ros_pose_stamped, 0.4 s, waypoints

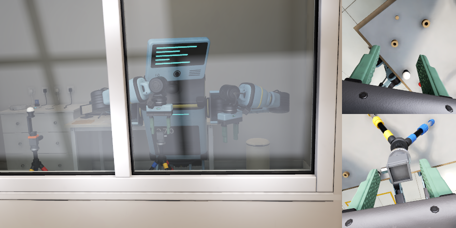R 475 -22 285, 0 0 -100, -6 -100 0, 60. L 432 287 235, 0 0 -100, 68 -74 0, 56. Base. Camera 2051 221 643, -98 -12 -17, -11 99 -4
right_pose: {position: {x: 0.4747, y: -0.0224, z: 0.2847}, orientation: {x: 1.000, y: -0.029, z: -0.001, w: 0.002}}
right_gripper: {position: 0.0600}
left_pose: {position: {x: 0.4319, y: 0.2866, z: 0.2353}, orientation: {x: -0.932, y: -0.363, z: 0.001, w: 0.002}}
left_gripper: {position: 0.0557}
base: {forward: 0.0000, left: 0.0000, turn_left: 0.000}

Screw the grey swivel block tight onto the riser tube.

right_pose: {position: {x: 0.4750, y: -0.0224, z: 0.2843}, orientation: {x: 1.000, y: -0.027, z: -0.001, w: 0.002}}
right_gripper: {position: 0.0200}
